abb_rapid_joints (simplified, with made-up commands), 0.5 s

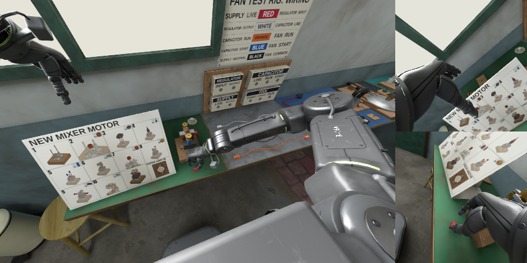R joints 88 52 -122 122 57 -26 34, 396 -95 845, -14 10 -98, 60 80 0, 15, tips 13 20 104, 13 59 105, 6 37 62, -8 34 55, -18 33 49. L joints 150 44 -125 109 100 -68 58, 499 177 1219, 0 0 -100, -100 0 0, 81, tips 13 10 103, 18 -89 104, 3 -90 105, -11 -90 102, -24 -88 86. Torso joints 722. Base. Camera 128 -24 1390, 63 -20 -75, -31 -95 0
T_ROB_R: MoveAbsJ [87.7,52.1,-121.6,121.7,57.0,-25.5,34.3], v10, fine, tool0;
T_ROB_R: g_MoveTo 14.6;
T_ROB_R: Set_thumb [12.5,20.4,104.2];
T_ROB_R: Set_index [12.9,58.6,105.4];
T_ROB_R: Set_middle [5.5,36.6,61.9];
T_ROB_R: Set_ring [-8.3,33.9,55.2];
T_ROB_R: Set_little [-18.4,33.4,49.4];
T_ROB_L: MoveAbsJ [149.9,44.0,-124.5,109.4,100.2,-68.0,58.4], v10, fine, tool0;
T_ROB_L: g_MoveTo 80.6;
T_ROB_L: Set_thumb [12.6,10.3,103.3];
T_ROB_L: Set_index [17.7,-89.0,104.3];
T_ROB_L: Set_middle [3.3,-89.5,105.2];
T_ROB_L: Set_ring [-10.5,-90.1,102.1];
T_ROB_L: Set_little [-23.7,-87.9,85.7];
Set_torso [722.4];
Set_base [0.0,0.0,0.0];

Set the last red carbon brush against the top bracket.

T_ROB_R: MoveAbsJ [83.6,52.4,-120.1,119.8,52.9,-25.1,37.3], v40, fine, tool0;
T_ROB_R: Set_thumb [12.9,20.9,104.2];
T_ROB_R: Set_index [12.8,57.8,105.4];
T_ROB_R: Set_middle [5.5,36.6,62.0];
T_ROB_R: Set_ring [-8.3,34.0,54.5];
T_ROB_R: Set_little [-18.1,33.3,48.8];
T_ROB_L: MoveAbsJ [149.9,44.0,-124.5,109.3,100.2,-68.0,58.4], v10, fine, tool0;
Set_base [0.0,0.2,0.0];
